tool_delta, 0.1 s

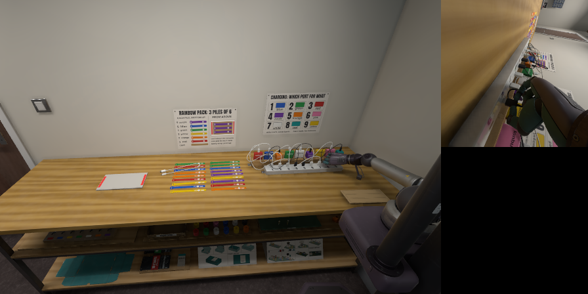R 685 763 1081, -8 50 86, -100 -1 -9, 5, tips 18 32 106, 18 60 108, 7 45 63, -11 43 55, -22 42 51. Base. Camera 823, 0 52 85, 100 0 0

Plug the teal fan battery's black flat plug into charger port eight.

R503500501500500500495t500508496i502491495m500500500r500500500l501499501 B500500500
